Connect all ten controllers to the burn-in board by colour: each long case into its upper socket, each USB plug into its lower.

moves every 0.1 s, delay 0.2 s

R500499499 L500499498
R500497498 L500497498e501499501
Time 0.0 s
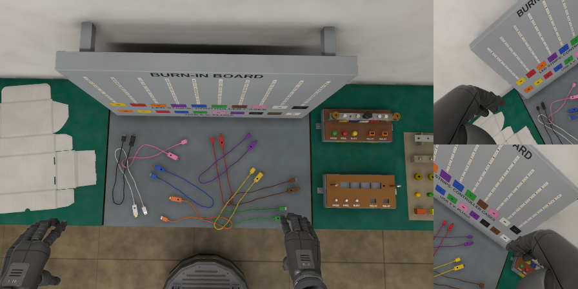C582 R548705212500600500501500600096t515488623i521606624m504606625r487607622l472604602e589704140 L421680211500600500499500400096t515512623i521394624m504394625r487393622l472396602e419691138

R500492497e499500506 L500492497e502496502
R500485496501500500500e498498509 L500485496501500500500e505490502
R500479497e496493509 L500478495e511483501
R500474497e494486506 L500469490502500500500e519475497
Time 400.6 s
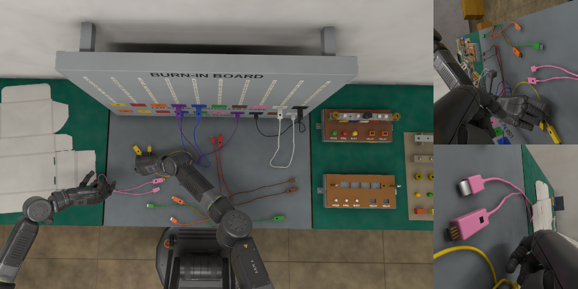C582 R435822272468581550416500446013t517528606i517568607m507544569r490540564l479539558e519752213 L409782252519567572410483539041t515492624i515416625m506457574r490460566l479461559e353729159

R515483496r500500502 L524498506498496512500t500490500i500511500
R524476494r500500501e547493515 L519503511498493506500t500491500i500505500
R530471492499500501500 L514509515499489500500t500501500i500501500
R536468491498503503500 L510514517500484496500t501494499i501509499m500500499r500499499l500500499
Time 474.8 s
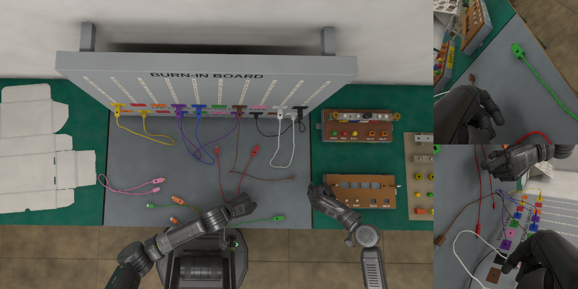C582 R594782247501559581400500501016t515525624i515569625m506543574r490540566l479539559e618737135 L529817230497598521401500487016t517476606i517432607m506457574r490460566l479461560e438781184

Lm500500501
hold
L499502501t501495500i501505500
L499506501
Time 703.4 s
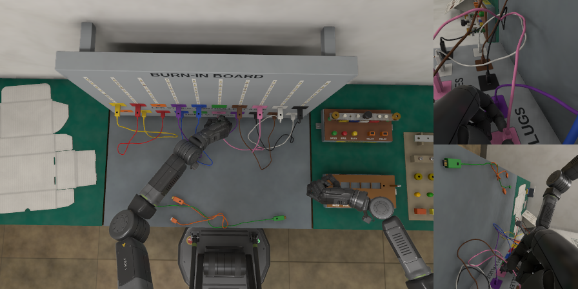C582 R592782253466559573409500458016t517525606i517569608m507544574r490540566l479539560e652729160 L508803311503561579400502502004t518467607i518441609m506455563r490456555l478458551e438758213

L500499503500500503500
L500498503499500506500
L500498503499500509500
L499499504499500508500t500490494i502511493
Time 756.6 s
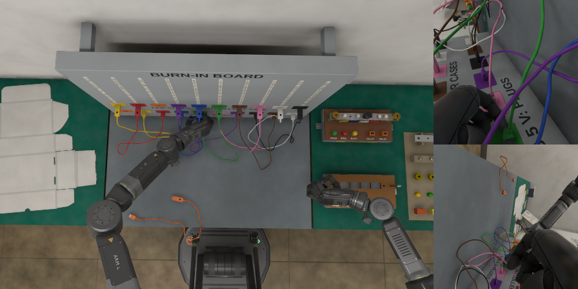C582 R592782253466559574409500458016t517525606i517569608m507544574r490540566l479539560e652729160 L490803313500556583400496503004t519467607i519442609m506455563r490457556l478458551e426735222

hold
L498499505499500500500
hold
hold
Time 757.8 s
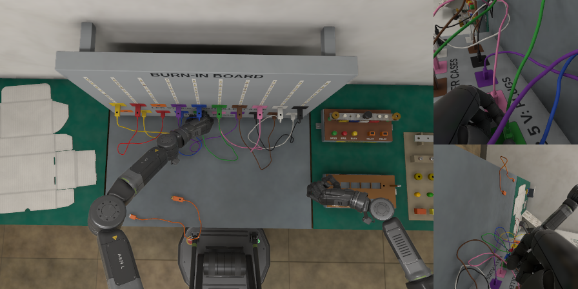C582 R592782252466559574409500458016t517525606i517569608m507544574r490540566l479539560e652729161 L490803314500559581400496502005t520468607i519442609m506455563r490457556l478458551e429728226

L499500509494500501500
L498498509492499501500
hold
hold
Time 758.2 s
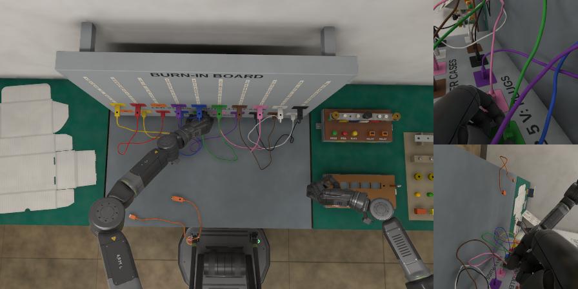C582 R592782252466559574409500458016t517525606i517569608m507544574r490540566l479539560e652729160 L490803315500558582400496503005t520468607i519442608m506455563r490457556l478458551e429732224

hold
L499499509493500500500
L499498510489500500500
L499499509495500500500
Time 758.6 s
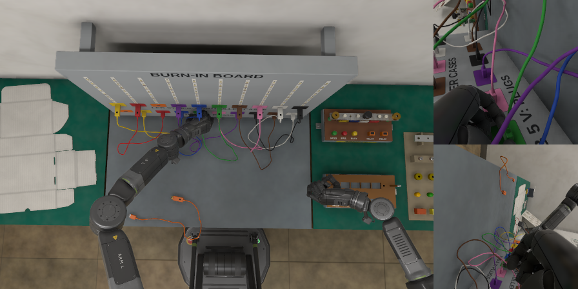C582 R592782253466559574409500458016t517525606i517569608m507544574r490540566l479539560e652729160 L490803315499559581400496502005t520468607i519442608m506455563r490457556l478458551e430730225

L499500509504499500500
L499503507509499500500
L499502507509500500500
L499501507502500500500
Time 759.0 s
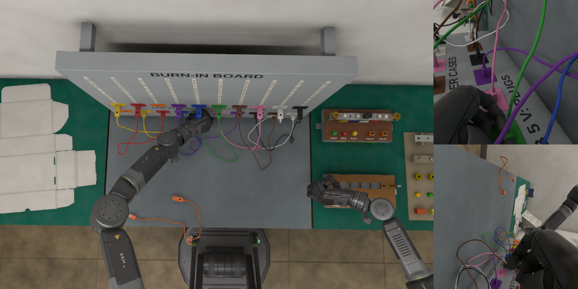C582 R592782253466559574409500458016t517525606i517569608m507544574r490540566l479539560e652729161 L490803316500559581400496502005t520468607i519442608m506455563r490457556l478458551e431728227

L499500507494500501500
L499499508492499501500
hold
hold
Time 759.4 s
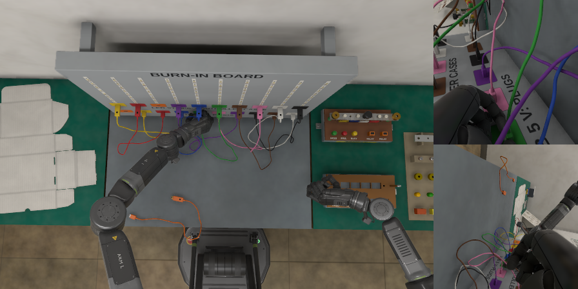C582 R592782253466559574409500458016t517525606i517569608m507544574r490540566l479539560e652729160 L490803316500558582400496503005t520468607i519442608m506455563r490457556l478458551e430732225

hold
L499500501500499496500
L499500497501498493500
L499499497501499494500
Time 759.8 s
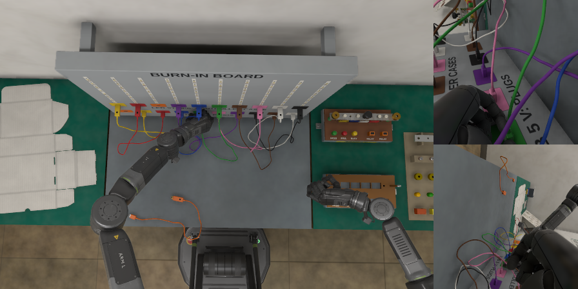C582 R592782253466559574409500458016t517525606i517569608m507544574r490540566l479539560e652729160 L490803316500559581400496502005t520468607i519442608m506455563r490457556l478458551e431730226

L499499499
hold
hold
hold
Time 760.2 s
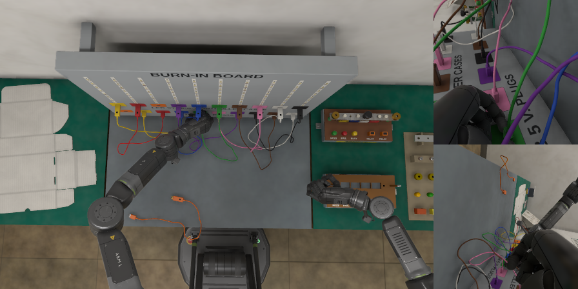C582 R592782253466559573409500458016t517525606i517569608m507544574r490540566l479539560e652729160 L490803316502558582400502501005t518468607i519442609m506455563r490457556l478458551e427734223

hold
Lt501482490i503517489r500500501l501501501
Lt500491495i501506494m500501505r500501502
Lt499503498i499494498m500503508r500502505l501503505
Lt499506500i498489499m500501507r500503508l500502504
Lt499508501i498489500m500500506l500501503
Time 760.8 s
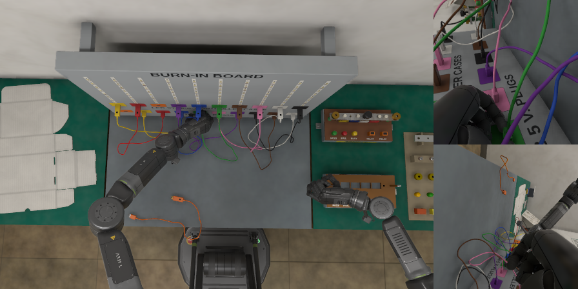C582 R592782253466559573409500458016t517525606i517569608m507544574r490540566l479539560e652729160 L490803316502558582400502501004t518468607i518442609m506455564r490457557l478459552e428734223

Lt499507501m500499504r500501504l500500502
Lt500502500i500499500m500500503r500500502
Lr500500502l501500502
L499499494
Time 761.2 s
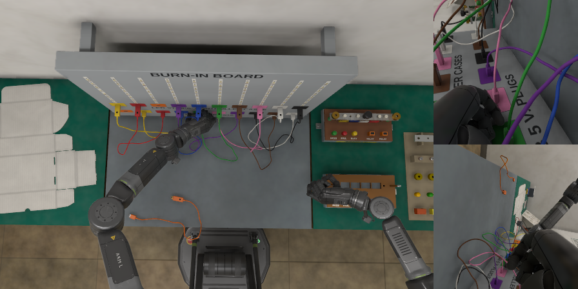C582 R592782253466559573409500458016t517525606i517569608m507544574r490540566l479539560e652729160 L490803316502558582400502501017t517475607i517430607m506456573r490460564l478461556e428734223

L499498486l500500502
L499496475l500500502
L500494467
L503491463500497500500
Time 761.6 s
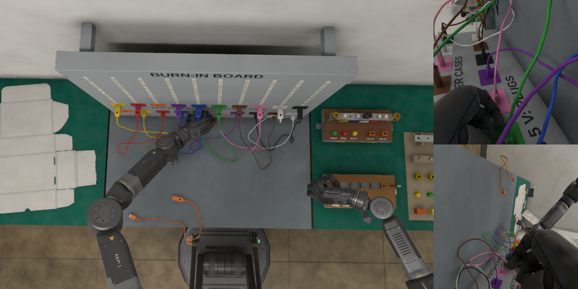C582 R592782253466559573409500458016t517525606i517569608m507544574r490540566l479539560e652729160 L490803313502558581400502501017t517475607i517431607m506457574r490460566l478461559e423735220

L507488462500493500500
L509486462500488500500e487539466
L509485463500483500500
L506485464500480501500
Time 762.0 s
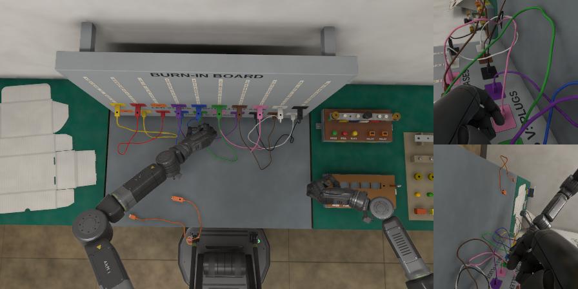C582 R592782253466559573409500458016t517525606i517569608m507544574r490540566l479539560e652729160 L492799299497558581400502495016t517475607i517431607m506457574r490460566l479461560e415744209

L505486466500478501500
L502489466500478501500
L500491467500478500500
L497493466500478500500
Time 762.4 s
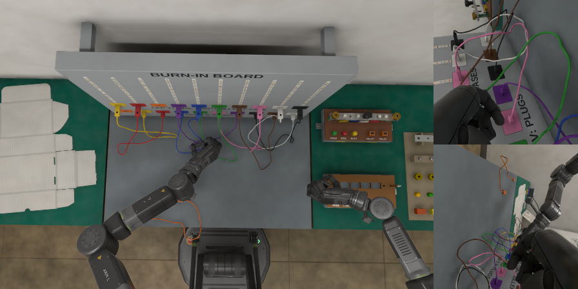C582 R592782253466559573409500458016t517525606i517569608m507544574r490540566l479539560e652729160 L494794286478558578404501473016t517475607i517431607m506457574r490460566l479461560e416756201

L495495465500478500500
L492499464499479501500
L488501464499480501500
L486503465499482501500e510515485
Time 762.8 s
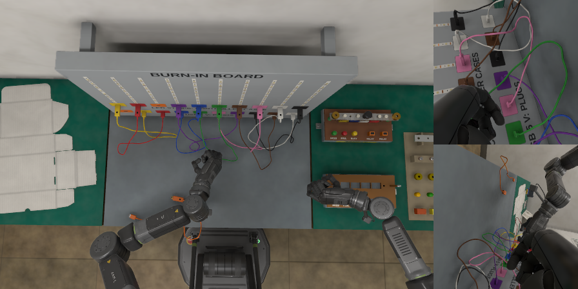C582 R592782253466559574409500458016t517525606i517569608m507544574r490540566l479539560e652729160 L493792273457559569416502446016t517475607i517431607m506457574r490460566l479461560e422766194

L486505467499485501500e506512485
L489505475500490501500e503507488
L494503487500495501500
hold
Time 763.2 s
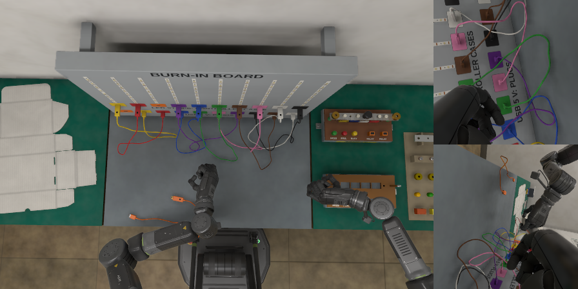C582 R592782253466559574409500458016t517525606i517569608m507544574r490540566l479539560e652729160 L487792258441559556432501427016t517475607i517431607m506457574r490460566l479461560e426772187

hold
hold
hold
hold
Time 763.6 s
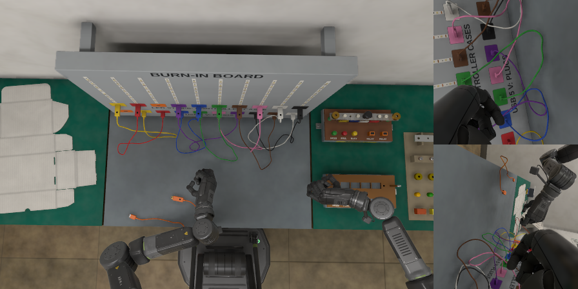C582 R592782253466559574409500458016t517525606i517569608m507544574r490540566l479539560e652729160 L486793255439559553435500424016t517475607i517431607m506457574r490460566l479461560e426773185

hold
L499500501
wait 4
Lt500502504i499496506
Lt501512513i498485515
Lt501524517i498472516
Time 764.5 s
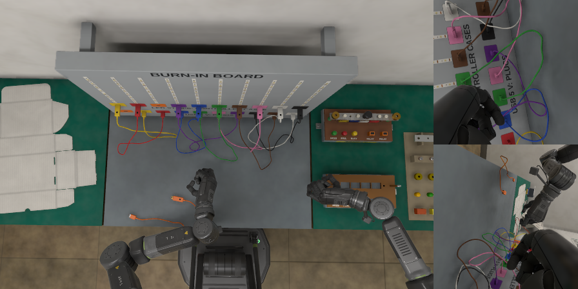C582 R592782253466559574409500458016t517525606i517569608m507544574r490540566l479539560e652729160 L486793255439559553435500424016t517475607i517431607m506457574r490460566l479461560e427773186

Lt498530511i499470508
Lt499525503
Lt498513499i501492499
Lt499506499
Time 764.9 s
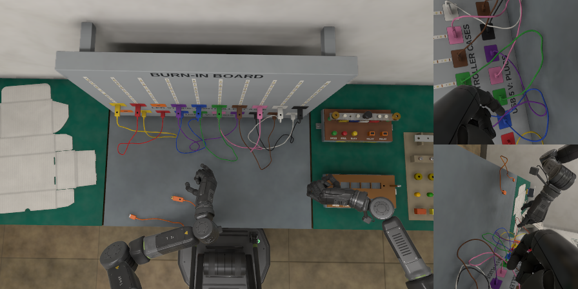C582 R592782253466559574409500458016t517525606i517569608m507544574r490540566l479539560e652729160 L486793255439559553435500424054t518498624i515402625m506457574r490460566l479461560e427773186

hold
L499501498500499500500t499493501i500502501
L499505491500497500500t500488501i500507501
L500510481500493500500t500488501i500512501
